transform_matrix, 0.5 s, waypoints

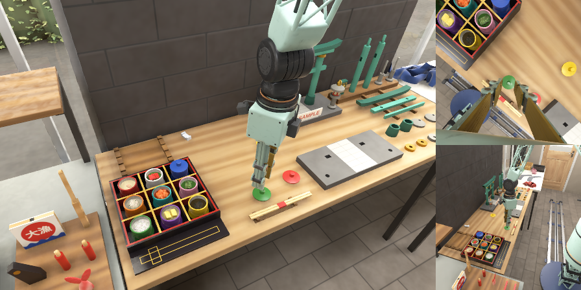R 0 -665 883, 1 -1 -100, -81 -58 0, 37. Base. Camera 349 -229 1468, -33 -68 -66, -90 43 1
matrix: 0.580 -0.815 0.013 0.000 -0.815 -0.580 -0.013 -0.665 0.018 -0.003 -1.000 0.883; gripper: 0.037
base: 0.000 0.000 0.000

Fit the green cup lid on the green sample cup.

matrix: 0.580 -0.815 0.000 -0.006 -0.815 -0.580 -0.001 -0.660 0.001 0.001 -1.000 0.865
